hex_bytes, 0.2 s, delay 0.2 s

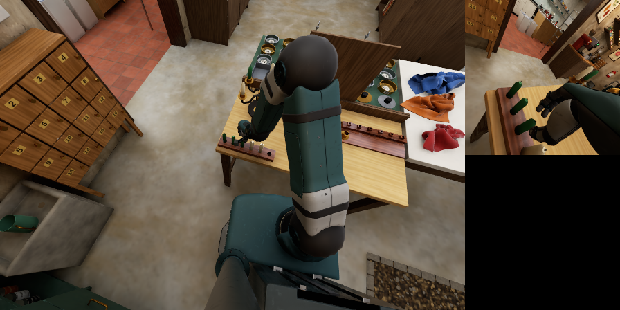R 53 766 468, 0 100 -1, -26 1 96, 29, tips 15 25 124, 24 69 125, 7 69 125. Base. Camera 886, 0 90 43, 100 0 0

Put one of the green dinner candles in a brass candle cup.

8027FF8C3800800800B2F800800800800800800800800800800800800
